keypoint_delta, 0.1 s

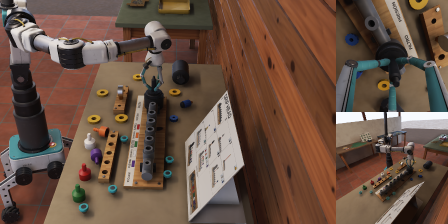R -44 911 1525, -2 99 12, -54 -11 84, 14, tips 0 -11 196, 12 8 198, -13 9 199. Base. Camera 1024, 1 56 83, 100 -2 0

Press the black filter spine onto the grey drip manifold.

R499500500526505461477494539t500537482i451470468m549471468 B500500500
